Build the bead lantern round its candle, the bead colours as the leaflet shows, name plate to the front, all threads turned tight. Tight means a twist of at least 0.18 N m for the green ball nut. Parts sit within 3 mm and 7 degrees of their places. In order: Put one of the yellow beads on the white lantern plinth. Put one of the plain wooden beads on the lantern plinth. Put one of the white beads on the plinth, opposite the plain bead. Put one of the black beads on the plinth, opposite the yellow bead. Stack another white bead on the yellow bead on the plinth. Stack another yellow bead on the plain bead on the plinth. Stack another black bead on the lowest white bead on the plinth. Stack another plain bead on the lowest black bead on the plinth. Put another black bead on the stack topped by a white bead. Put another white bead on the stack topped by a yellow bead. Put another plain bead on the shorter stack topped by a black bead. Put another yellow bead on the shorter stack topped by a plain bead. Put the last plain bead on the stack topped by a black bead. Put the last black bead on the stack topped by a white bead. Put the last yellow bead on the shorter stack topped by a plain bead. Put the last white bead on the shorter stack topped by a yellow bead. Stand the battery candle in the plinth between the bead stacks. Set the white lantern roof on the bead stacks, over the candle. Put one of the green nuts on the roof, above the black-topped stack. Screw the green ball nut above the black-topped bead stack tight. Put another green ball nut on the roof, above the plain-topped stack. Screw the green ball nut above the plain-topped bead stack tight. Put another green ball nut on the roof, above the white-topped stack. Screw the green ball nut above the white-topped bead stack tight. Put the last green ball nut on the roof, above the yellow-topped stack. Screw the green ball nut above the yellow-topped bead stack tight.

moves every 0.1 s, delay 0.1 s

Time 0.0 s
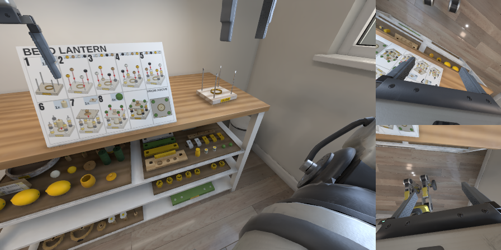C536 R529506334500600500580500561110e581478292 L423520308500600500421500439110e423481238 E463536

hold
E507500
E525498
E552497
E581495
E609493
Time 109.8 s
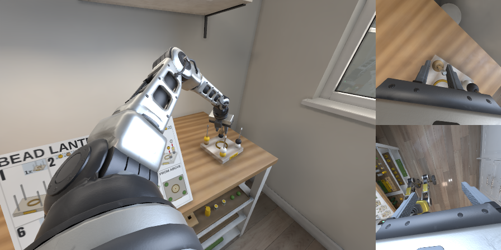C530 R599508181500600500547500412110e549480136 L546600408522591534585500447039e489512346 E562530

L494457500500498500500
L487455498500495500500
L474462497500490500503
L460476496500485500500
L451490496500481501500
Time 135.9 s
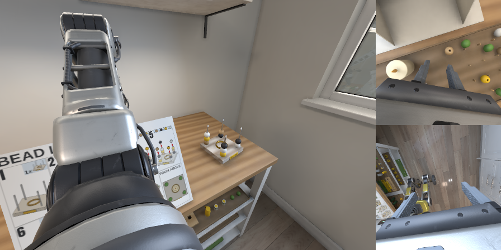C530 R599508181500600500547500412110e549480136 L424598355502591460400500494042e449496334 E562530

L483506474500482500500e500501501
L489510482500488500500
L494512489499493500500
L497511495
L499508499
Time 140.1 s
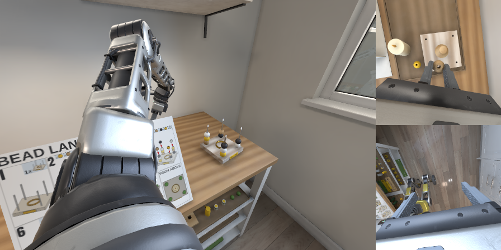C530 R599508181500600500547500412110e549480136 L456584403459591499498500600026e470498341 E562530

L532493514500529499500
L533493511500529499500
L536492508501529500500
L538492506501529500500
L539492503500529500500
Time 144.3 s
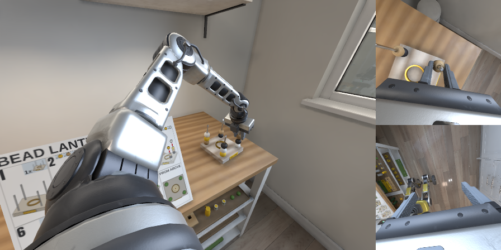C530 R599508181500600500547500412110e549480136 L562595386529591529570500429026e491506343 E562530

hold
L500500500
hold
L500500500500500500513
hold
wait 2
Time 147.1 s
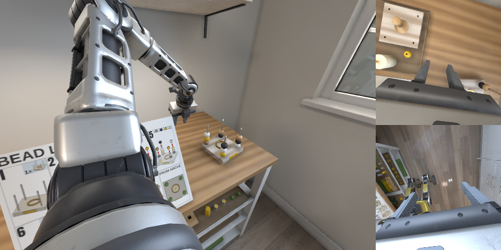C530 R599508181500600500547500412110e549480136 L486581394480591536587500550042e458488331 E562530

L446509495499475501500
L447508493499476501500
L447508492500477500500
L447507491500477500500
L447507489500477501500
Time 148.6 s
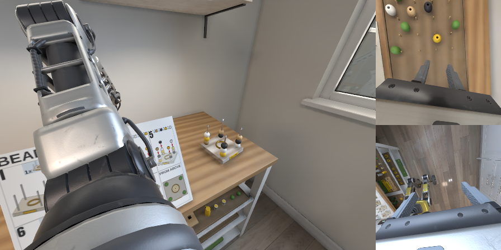C530 R599508181500600500547500412110e549480136 L399593373461592491476500597042e438495327 E562530

L462508483499485501500
L473515489499489500500
L485522494500494500500
L494519497
L498512499
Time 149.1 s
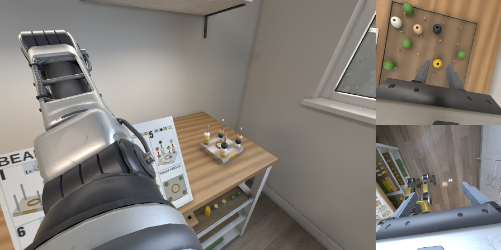C530 R599508181500600500547500412110e549480136 L381601365465592481453501588042e432506329 E562530

L500506500
L500502500
hold
hold
hold
L500506500
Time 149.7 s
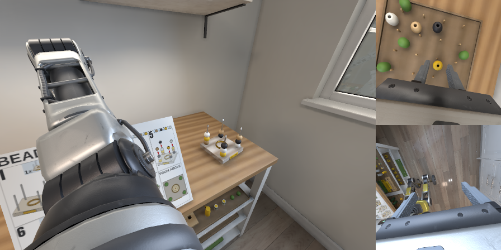C530 R599508181500600500547500412110e549480136 L380604365464591481453500588042e432507330 E562530

L500513500
L500517500
L500517500
L500513500
L500508501500500500470
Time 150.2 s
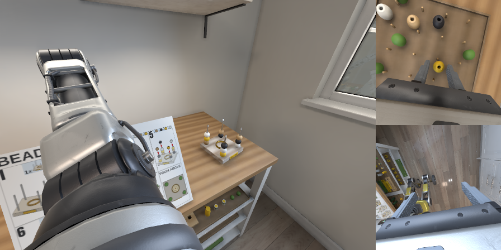C530 R599508181500600500547500412110e549480136 L380611365464591481453500588042e431511332 E562530

hold
hold
hold
L500499500
L500494500
L500485500
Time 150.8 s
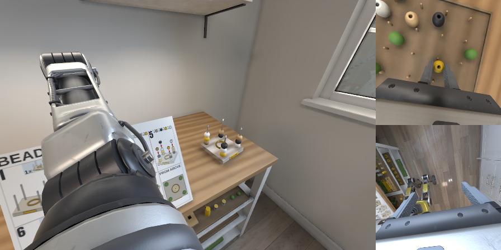C530 R599508181500600500547500412110e549480136 L380611365464591481453500588026e432512332 E562530

L502472500
L506461502500501500500e502472486
L515456506500505500500
L524458511500508500500
L535467516500511500500
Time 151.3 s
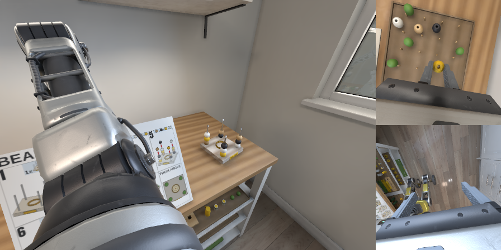C530 R599508181500600500547500412110e549480136 L385593367463591483458500591026e433501327 E562530

L542476519500514500500
L546484521499515500500
L548489522499515499500e514489499
L548491522500516499500
L548490521501516499500
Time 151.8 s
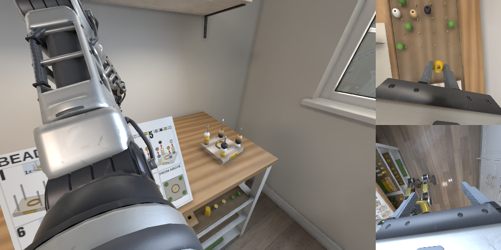C530 R599508181500600500547500412110e549480136 L412582379459591495487500599026e445488325 E562530

L549490521500516500500
L549491521500517500500
L549492519500518499500
L550491518500518499500
L551491518500518500500
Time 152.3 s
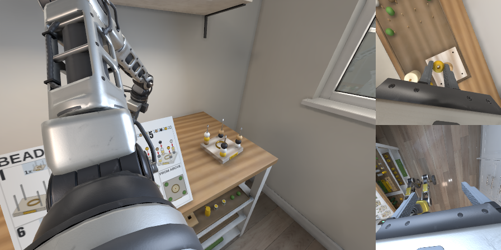C530 R599508181500600500547500412110e549480136 L440576390460591508521500598026e454485327 E562530

L551492517500519500500e511500505
L551492516500520499500e507502505
L551493515500520499500e502506506
L551493514500521500500e503507508
L552493513500521500500
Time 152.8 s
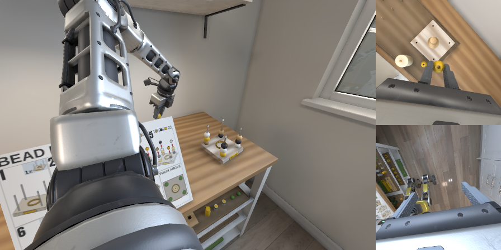C530 R599508181500600500547500412110e549480136 L465572398465591521552501585026e457486329 E562530

L552493512500522499500
L553494511501523499500
L553494510501523499500
L553494509500524500500
L553495508500524500500
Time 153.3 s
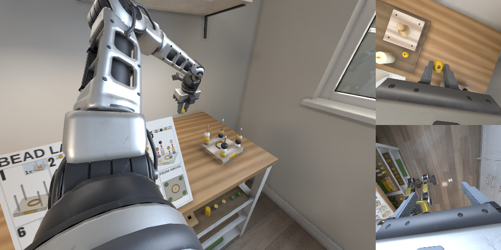C530 R599508181500600500547500412110e549480136 L495569404477591534583500555026e465489334 E562530

L554496507500525499500
L554496506500526499500
L554496504500526499500
L554496503500526499500
L552497502500526500500
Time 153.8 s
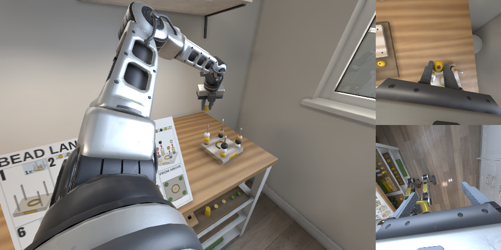C530 R599508181500600500547500412110e549480136 L525566407496592540600500509026e475494338 E562530

L545502502501523500500
L537509502501518499500
L524518501500512499500
L512525500500506500500
L505522500500503499500
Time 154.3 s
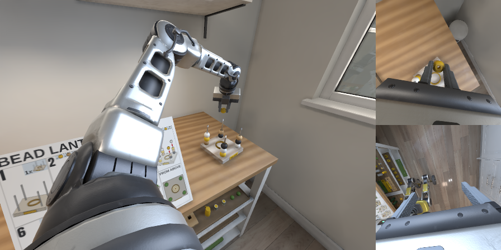C530 R599508181500600500547500412110e549480136 L545572408510591539597500475026e486501342 E562530

L502513500500501499500
L500506500
hold
L499500500
hold
hold
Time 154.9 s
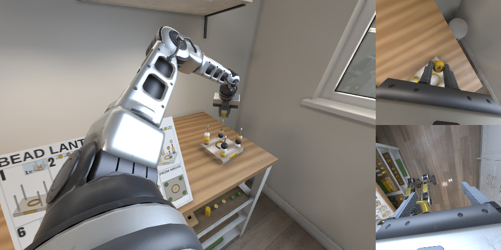C530 R599508181500600500547500412110e549480136 L545577408511591539597500474026e487503343 E562530

hold
L500504500
L500508500
L500512500
L500514500
L499521500
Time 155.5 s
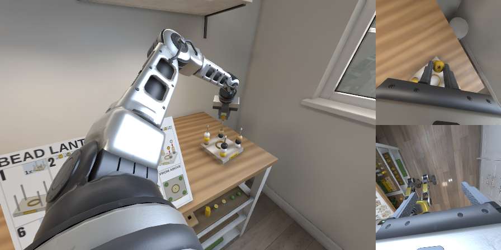C530 R599508181500600500547500412110e549480136 L545581408511591539597500474026e488504343 E562530

L500528500
L500529500
L500525500
L500517499
L500510500
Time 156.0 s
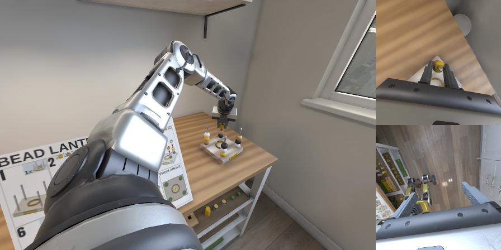C530 R599508181500600500547500412110e549480136 L545595408511591539597500474026e491510345 E562530

hold
L500501500
hold
hold
L500500500500500500513
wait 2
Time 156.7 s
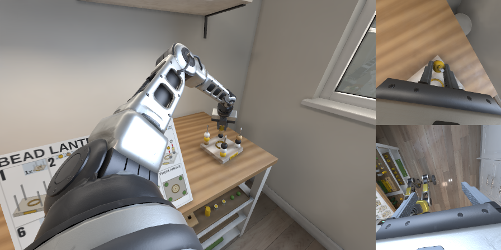C530 R599508181500600500547500412110e549480136 L545596408511591539597500474039e492511345 E562530

hold
L500496500
L500490500
L499480500
L497468500500499501500
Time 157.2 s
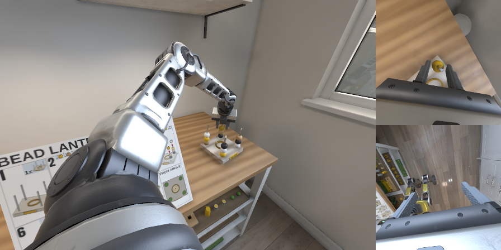C530 R599508181500600500547500412110e549480136 L545594408511591539597500474039e491510345 E562530

L491463499500495501500
L483467498500490500500
L470479498500484500503
L458494498500478500500e481487495
L451504497499474500500
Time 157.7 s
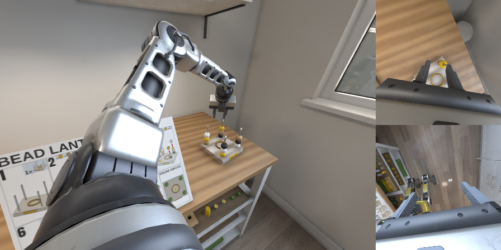C530 R599508181500600500547500412110e549480136 L537578407505591541599500489042e485500341 E562530

L448508497500472500500
L448509497500471501500
L448509496500471501500
L447509496500472500500
L447509495500472500500
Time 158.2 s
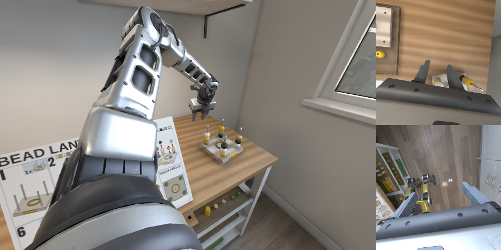C530 R599508181500600500547500412110e549480136 L509582406483591537591500541042e476495339 E562530

L448509494500472500500
L449509492499473501500
L448509490499474501500
L448508489500475500500
L449507487500476500500
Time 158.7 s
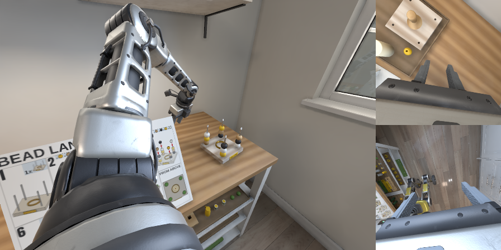C530 R599508181500600500547500412110e549480136 L480587402467591523558500581042e468494338 E562530

L450507484500477501500
L450507483500478501500
L451507482500478500500
L452507480500479500500
L452506478500480501500
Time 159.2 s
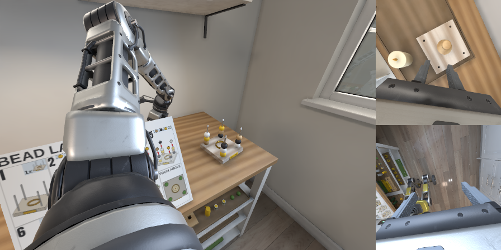C530 R599508181500600500547500412110e549480136 L452591393460592507518500598042e460493336 E562530

L453505476499481501500
L454505475500482500500
L454505474500483500500
L455505473500484500500
L456505472500485500500
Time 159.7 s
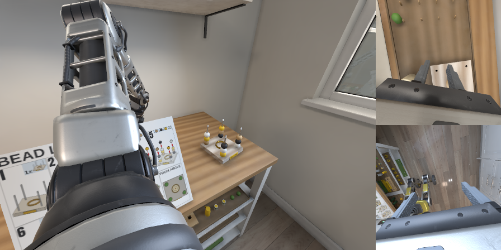C530 R599508181500600500547500412110e549480136 L425594379460591493481500598042e452493333 E562530

L457504470499485501500
L458504468499486501500e483502492
L458503468500487500500
L458503467500488500500
L459503467500488501500
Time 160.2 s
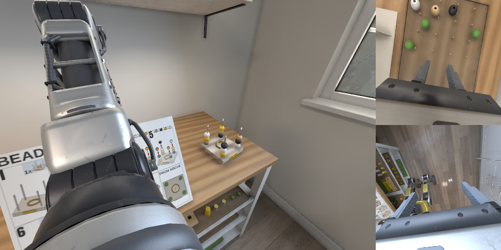C530 R599508181500600500547500412110e549480136 L401596362464591482455500589042e443493328 E562530

L460503467500488500500
L459503467500488500500
L461503468500489500500e480508490
L466502472500490501500e481508490
L473504478500492501500
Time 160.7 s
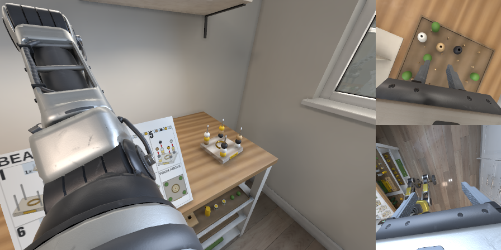C530 R599508181500600500547500412110e549480136 L377598343470592474434500575042e431497322 E562530

L481508484499495500500
L489510491499497500500
L496510497
L499507500
hold
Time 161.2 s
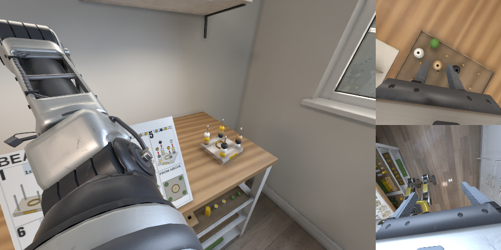C530 R599508181500600500547500412110e549480136 L370602337472591471429501570042e427502322 E562530

L500501500
hold
hold
hold
L500506500
L500513500
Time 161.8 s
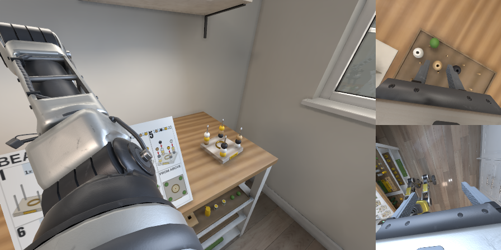C530 R599508181500600500547500412110e549480136 L370604337471591471429500570042e427503322 E562530

L500517500
L500517500
L500513500
L500508500501500500470
hold
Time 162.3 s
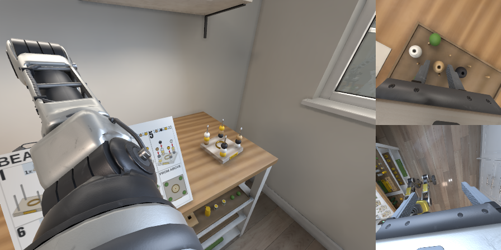C530 R599508181500600500547500412110e549480136 L370612336472591471429500570037e426508325 E562530

hold
hold
hold
L500494500
L500485500
L501472501500501500500
